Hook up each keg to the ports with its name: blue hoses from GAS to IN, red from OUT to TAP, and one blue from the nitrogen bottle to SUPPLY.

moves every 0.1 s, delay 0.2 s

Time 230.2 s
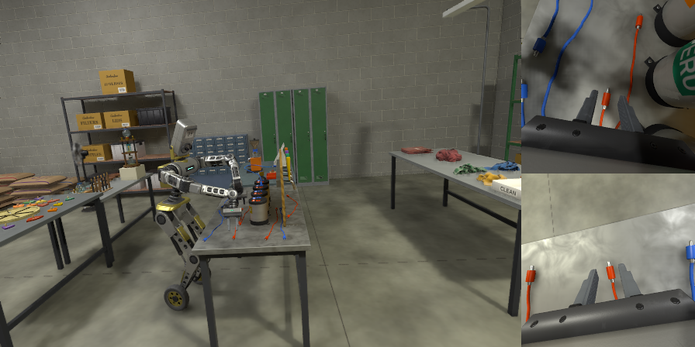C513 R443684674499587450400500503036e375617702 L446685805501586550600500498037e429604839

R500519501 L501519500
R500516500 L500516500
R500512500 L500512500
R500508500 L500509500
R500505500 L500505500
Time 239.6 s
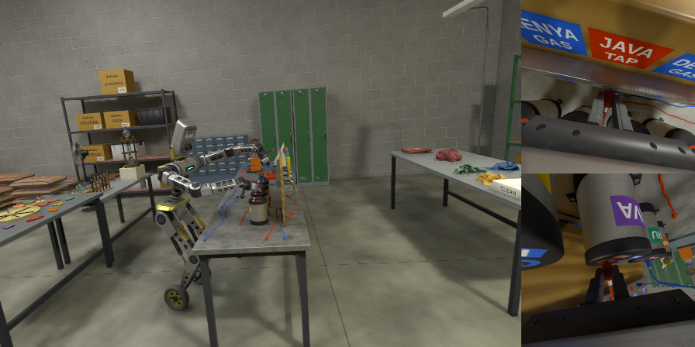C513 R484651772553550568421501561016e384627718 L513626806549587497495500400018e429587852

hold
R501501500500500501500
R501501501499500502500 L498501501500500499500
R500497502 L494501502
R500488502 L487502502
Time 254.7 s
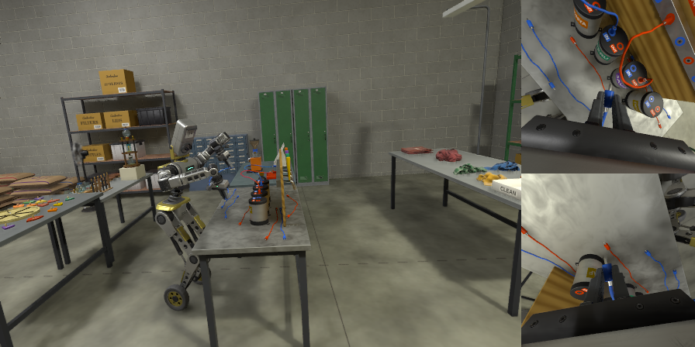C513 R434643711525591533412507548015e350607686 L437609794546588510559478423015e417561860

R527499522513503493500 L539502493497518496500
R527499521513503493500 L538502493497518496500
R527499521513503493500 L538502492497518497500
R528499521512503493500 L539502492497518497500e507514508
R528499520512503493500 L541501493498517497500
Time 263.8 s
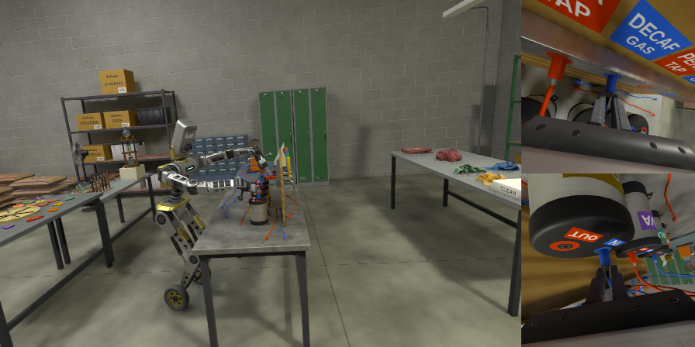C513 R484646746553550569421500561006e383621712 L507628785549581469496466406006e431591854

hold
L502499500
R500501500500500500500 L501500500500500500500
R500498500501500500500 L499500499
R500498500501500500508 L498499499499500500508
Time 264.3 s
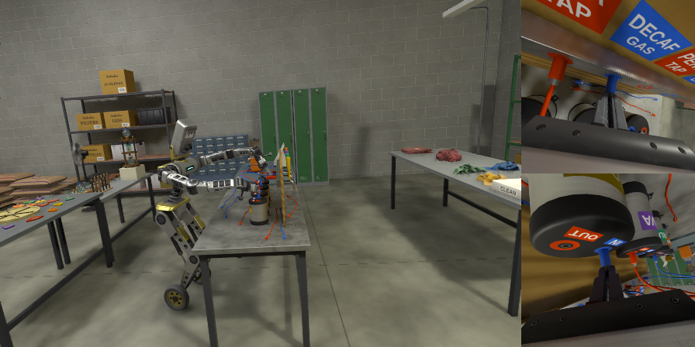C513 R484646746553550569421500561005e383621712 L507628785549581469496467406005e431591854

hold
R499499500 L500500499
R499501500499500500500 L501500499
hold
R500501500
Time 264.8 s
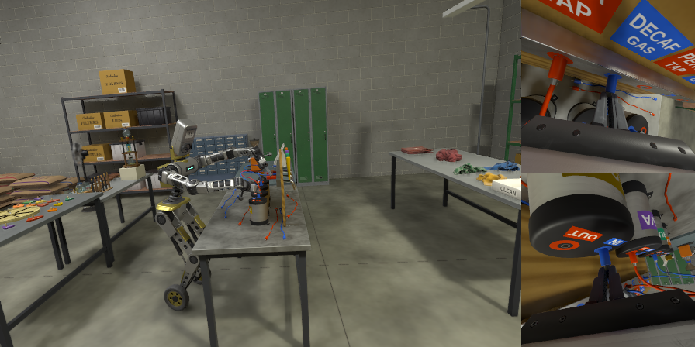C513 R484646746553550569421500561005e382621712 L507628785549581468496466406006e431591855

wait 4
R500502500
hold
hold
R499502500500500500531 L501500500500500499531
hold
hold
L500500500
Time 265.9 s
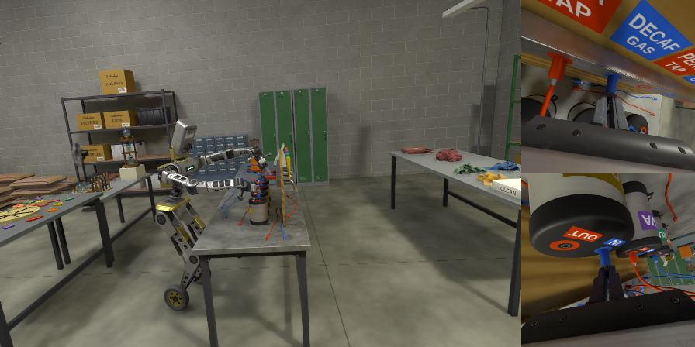C513 R484646746553550569421500561011e382621712 L507628785549581468496466406020e431591855

R499499497 L499497500
R496498494 L497492501
R491496489 L494485502
R486495484 L491478504
R481494479 L488471505
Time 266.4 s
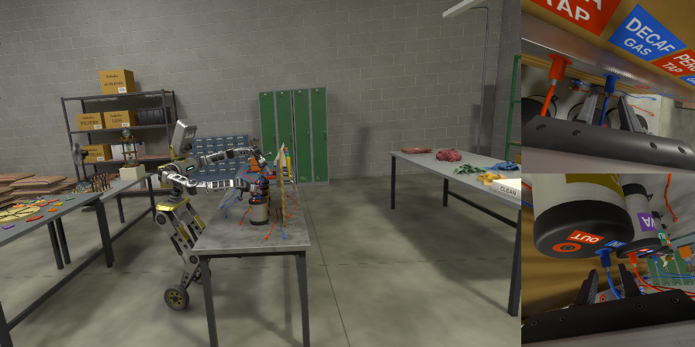C513 R483646745553550568421500561036e382621711 L507626785550581468496466406037e431590855

R476494475499499501500 L484464506
R472496473496498501500 L476464506500499501500
R468499474491497503500 L464471506501498501500
R468502476487496504500 L454481506502495501500
R472502479485495504500 L449492507502491502500
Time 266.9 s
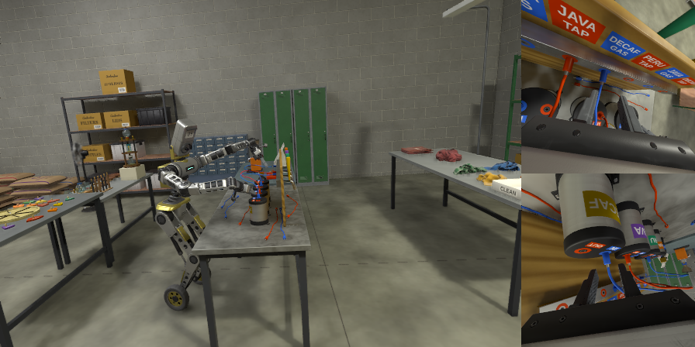C513 R472644733552552568420502560036e371621700 L499610788549581469496466406037e429582861

R475503481484495505500 L448500506503488502500
R476503481483495505500 L447502506504485503500e490480504
R475503481484495505500 L446502507504483504500e489479499
R474503482484495505500 L446503508504483504500
R474504483484495505500 L448508511504483503500
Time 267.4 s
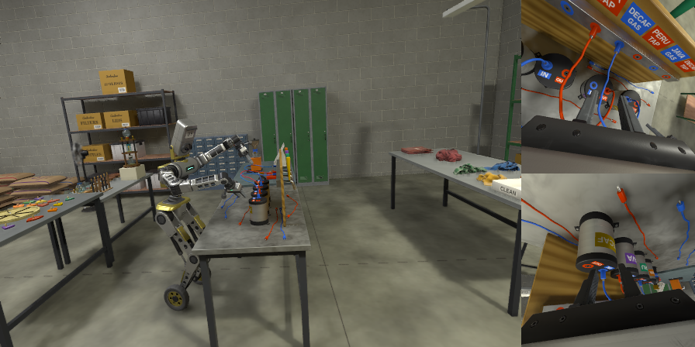C513 R455645719541575551414512550036e360613691 L468604791552584484518471406037e423569869

R474504484484495505500 L450513517504483503500
R473505487484495505500 L455520524504483504500
R473506491484495505500 L464528530504482504500
R473508495484495505500 L475534535504482504500e500502510
R473509500484495505500 L486538538504483503500
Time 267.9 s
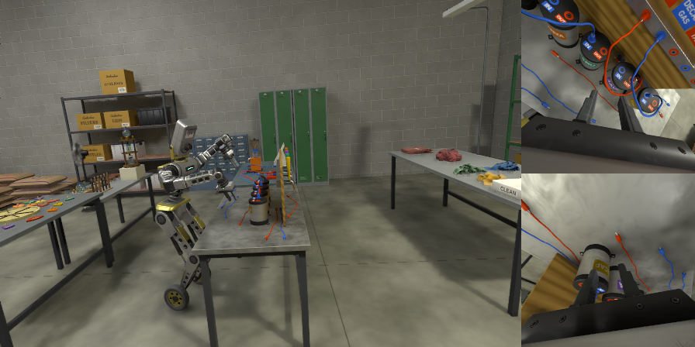C513 R440647711530591529409518537036e352608687 L441611800549587506548479415037e420565869

R476510506484495504500 L495539539504483503500
R480512512484495505500 L501539540504483504500
R484514515484495505500e506495502 L503539540504483504500
R490515517484495505500 L504539539504483503500
R496516517484496505500 L504539538504483503500
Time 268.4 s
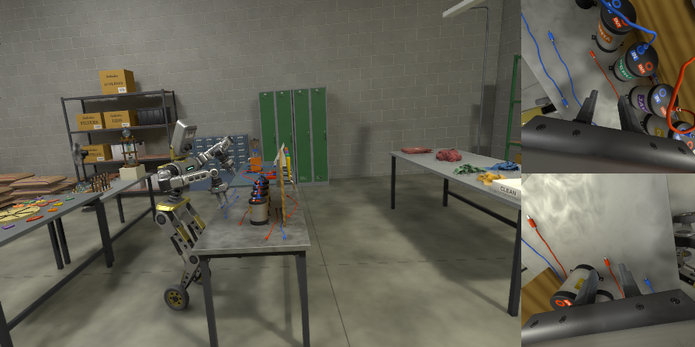C513 R427653713521598501405520522036e350606686 L436632822538589527575488435037e422572879

R502519515484496505500 L504539538504483503500
R507520513484495505500 L505539538504484503500e502519517
R512520510484495505500 L507539536503485503500e501519516
R516520509484495504500 L511539534503486502500e501520516
R520520508484495504500 L517540530502490501500
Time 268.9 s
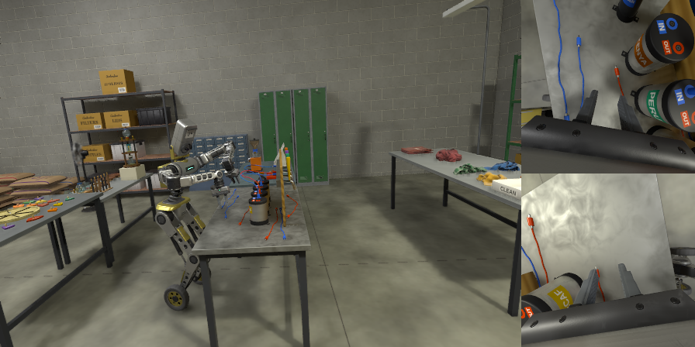C513 R427663721514595472402516507036e365607694 L438654843521588543592497461037e424583888

R523522508487496504500 L522539525501494501500
R527524509491497502500 L527536518
R527524508495498501500 L528531512e504525501
R524521507 L527524506
R519517506 L523517502500500499500
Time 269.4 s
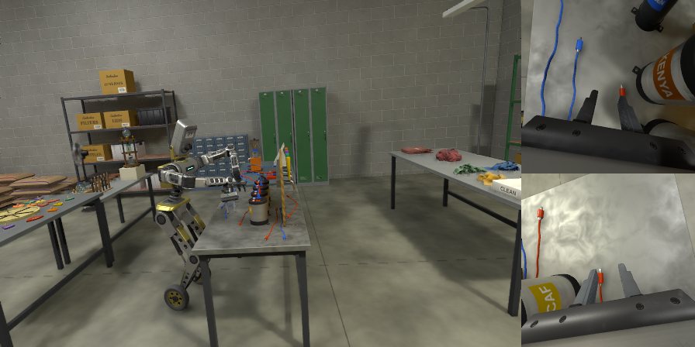C513 R440675726511586451401511497036e381612709 L449675857513587548597500474037e425596893

R515512504 L518511499
R510507502 L512507499
R504503501 L505503499
hold
hold
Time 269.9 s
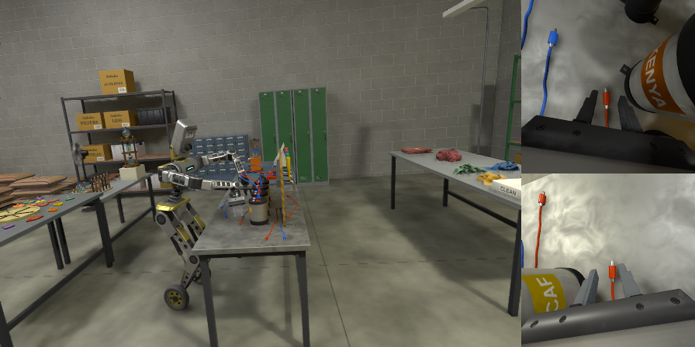C513 R448682729511586451401511496036e386616715 L459683858513587548597500474037e427600890

R500500500 L500500500
hold
hold
R500499500
hold
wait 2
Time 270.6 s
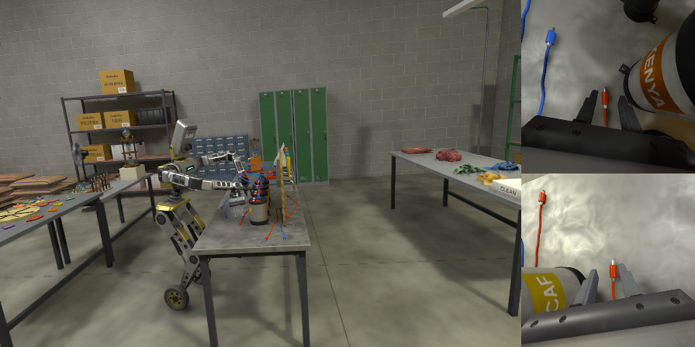C513 R448682729511586451401511496036e386616715 L459683858513587548597499474037e427600890

R500507500 L500507500500499500500
R500514500500499500500 L500514500500498500500
R500519500 L499518500501497501500
R500519500500499500500 L499519500501497501500
R499517500 L500517500
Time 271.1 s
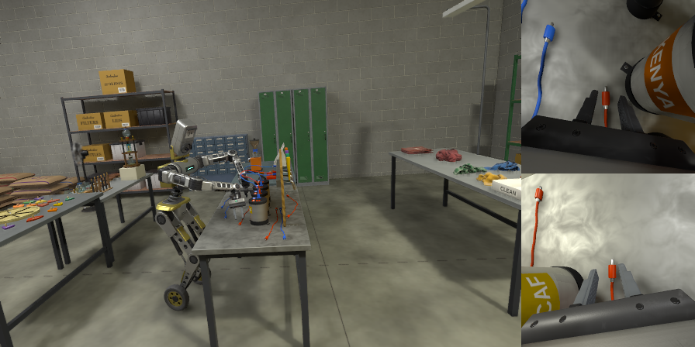C513 R448686729512586451401511495036e386617715 L459687858512587548597500476037e427602889

R500514500 L500513500
R500510500 L500509500
R500507500 L500507500
R500503500
L500501500
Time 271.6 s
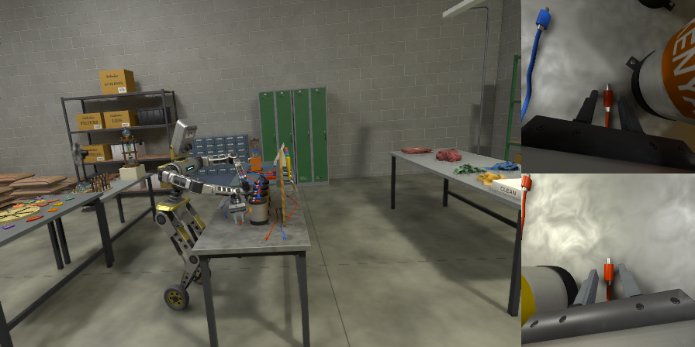C513 R448694728512586451401511495036e386622717 L459695858510586549598501478037e429606886

R500500500500500500464 L500500500500500500464
hold
hold
hold
hold
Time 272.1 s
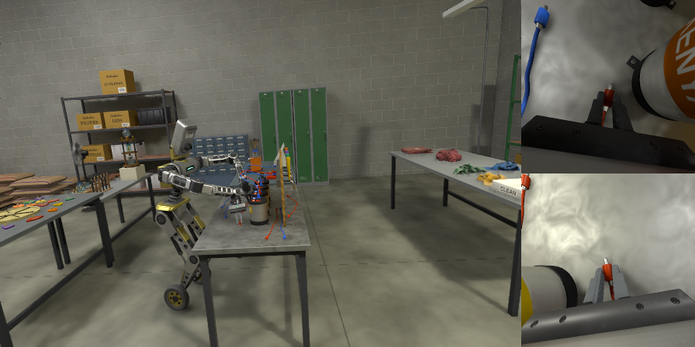C513 R448695728512586451401511495015e386622717 L459695858511586549598501478015e429607886

hold
hold
R500494500 L500496500
R499487500 L500492500
R498479500 L500487500
R494475500 L499482500
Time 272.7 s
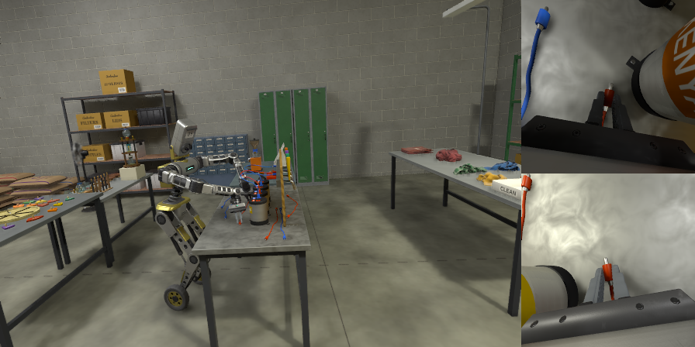C513 R448692728512586451401511495015e386621716 L459693858511586549598501478015e429606886

R485471499499499501500 L496479499500501500500
R474471498499498502500 L493476497500502500500
R463477497500497503500 L487474493500503500500
R454484497500496503500 L481475491500504500500
R449488497499496503500 L475479489500505500500
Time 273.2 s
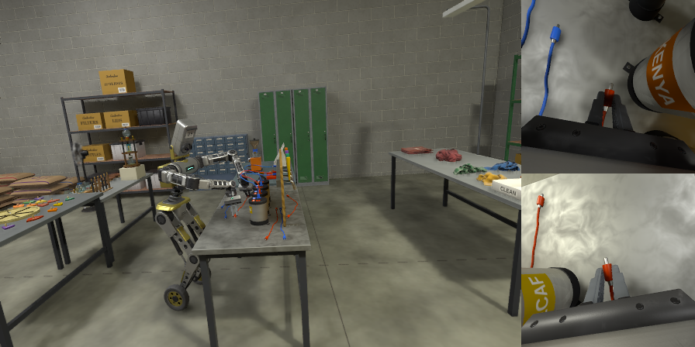C513 R437678728512586451401509491015e380612707 L456681856512587548597500475015e427600890

R448489497499496504500 L472482487500506500500e499488498
R451490497500496504500 L473486487500505500500e500489496
R454491497500496504500 L475488488500504500500
R459493498499497503500 L479490489500504500500
R465494498499498503500 L482492492501504501500
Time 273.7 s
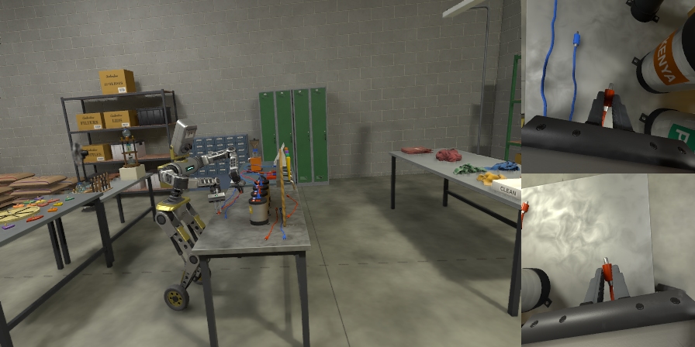C513 R412672726512586451401504484015e368609696 L443673850517587547594500466015e426595890

R474495499500498503500 L486494494
R481496499500498502500 L489495495500502500500
R490498500 L494497497
hold
R500500500
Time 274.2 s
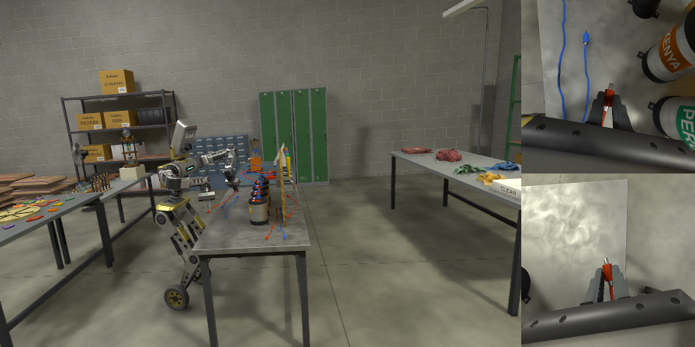C513 R397669725510586451402500479015e358607690 L434669846520586546592500461015e427592887

hold
hold
hold
B493500509
B481500526
R499499501 B469499543
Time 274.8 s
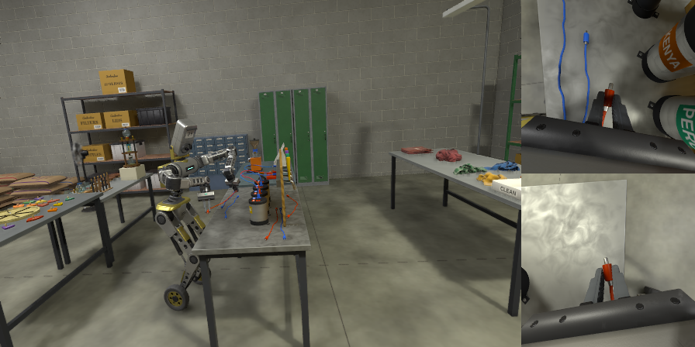C513 R397669725510586451402500479015e358607690 L434669846519586546592500461015e427592887

R499499502 L498500502 B460498554
R500500501 L499500501 B456498559
B459498556
B467498545
B479499529
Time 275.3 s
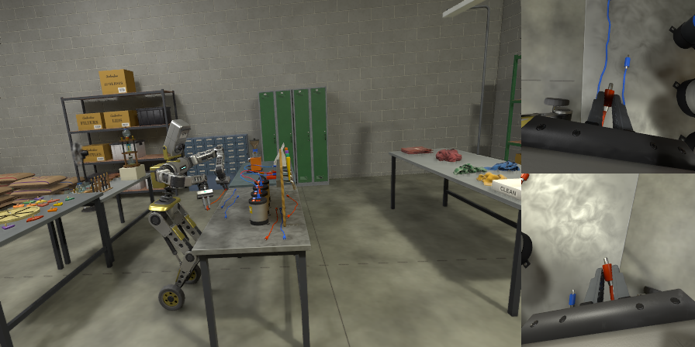C513 R392668746520586454409500460015e362607703 L404669872510587549598500480015e388592910

B493500513
R501501499 L502500499 B503500510
B509500520
L500500500 B513500535
B516501548
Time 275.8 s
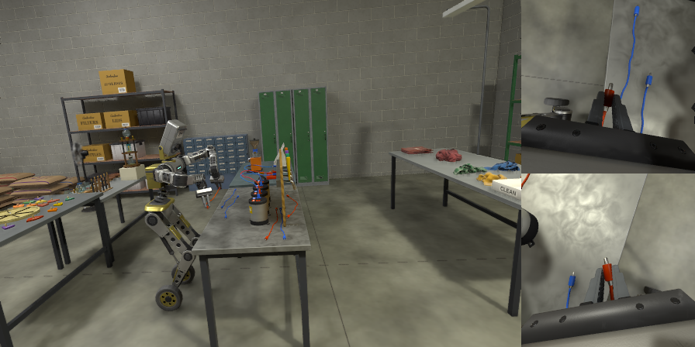C513 R394669753524586456412500452015e367607708 L395669880505586550599500489015e377592916

L500501501 B519501559
R500500501 B521501567
L499500501500499500500 B522501571
B523502571
L500500500 B522502569
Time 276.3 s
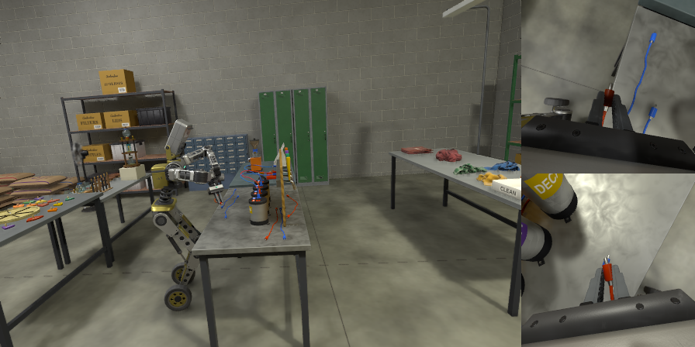C513 R417669776533586462425500433015e401608726 L389669900494586550599500512015e362592932

B520501564
R500499500 B518501556
B515501546
B511501533
R500500499 B506500519
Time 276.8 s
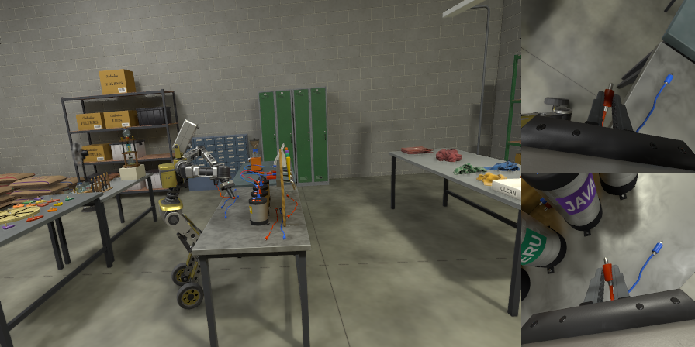C513 R435669805541586471443499418015e430607752 L379669919482587547594500535015e345592943

L501499499
R499500498 L501499499500501500500
R499500499
hold
hold
